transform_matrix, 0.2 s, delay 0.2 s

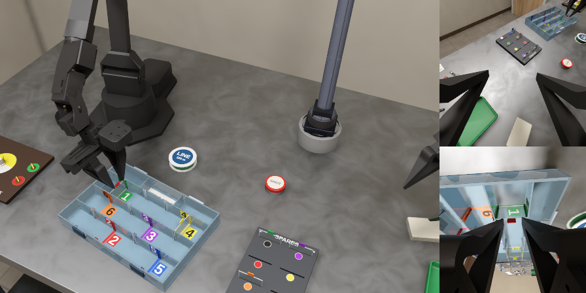R 303 -376 50, 10 37 -92, -96 26 0, 25. L 281 190 174, 44 -62 -64, -81 -58 0, 66. Camera 796 23 728, -67 -23 -70, -31 95 -1
right matrix: -0.243 -0.965 0.102 0.303 -0.890 0.264 0.373 -0.376 -0.387 0.000 -0.922 0.050; gripper: 0.025
left matrix: 0.376 -0.813 0.444 0.281 -0.520 -0.582 -0.625 0.190 0.767 0.004 -0.642 0.174; gripper: 0.066

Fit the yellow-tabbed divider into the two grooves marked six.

right matrix: -0.257 -0.959 0.118 0.313 -0.884 0.283 0.372 -0.349 -0.391 -0.009 -0.921 0.088
left matrix: 0.376 -0.813 0.445 0.281 -0.520 -0.582 -0.625 0.189 0.767 0.003 -0.642 0.173
